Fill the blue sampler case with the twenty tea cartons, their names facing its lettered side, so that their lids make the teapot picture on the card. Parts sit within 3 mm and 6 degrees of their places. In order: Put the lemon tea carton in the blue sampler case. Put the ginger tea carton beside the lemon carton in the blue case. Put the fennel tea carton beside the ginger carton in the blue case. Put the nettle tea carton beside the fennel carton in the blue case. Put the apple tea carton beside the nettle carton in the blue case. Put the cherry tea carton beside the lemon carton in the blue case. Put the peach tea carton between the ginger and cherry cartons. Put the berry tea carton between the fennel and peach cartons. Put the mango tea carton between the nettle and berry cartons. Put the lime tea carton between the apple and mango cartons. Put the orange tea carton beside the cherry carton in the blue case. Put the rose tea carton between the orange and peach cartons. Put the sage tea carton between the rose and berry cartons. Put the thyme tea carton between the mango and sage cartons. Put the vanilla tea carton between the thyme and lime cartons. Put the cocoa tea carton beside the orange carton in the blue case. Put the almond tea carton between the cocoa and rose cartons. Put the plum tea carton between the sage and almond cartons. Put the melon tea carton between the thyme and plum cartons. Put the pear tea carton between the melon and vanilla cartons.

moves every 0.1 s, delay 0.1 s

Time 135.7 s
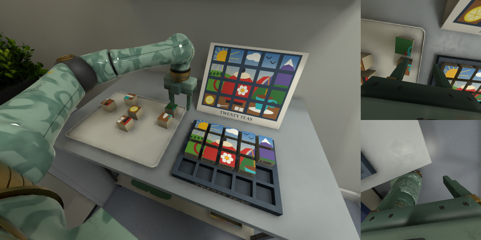C545 R595595246500600499587500451110e630544184 L498591369500600500590499457062e434543336 E530545

L479507523501502500500
L489504512501501501500
L496502504
hold
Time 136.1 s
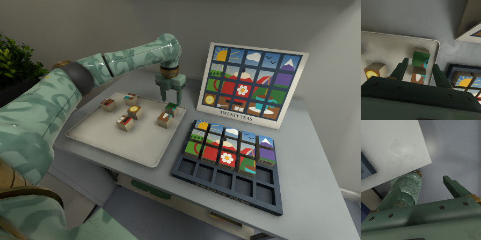C545 R595595246500600499587500451110e630544184 L492594375500600500590500456062e432545335 E530545

hold
hold
L500504500
L500510501
L500518500
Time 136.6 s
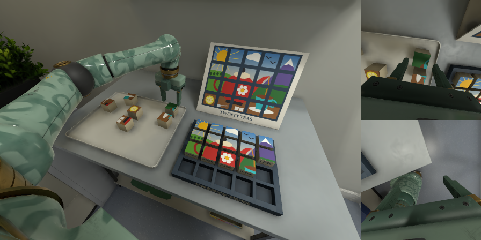C545 R595595246500600499587500451110e630544184 L492595376500600500590500456062e432546335 E530545

L500522500
L500518500
L499511500501500499478
hold
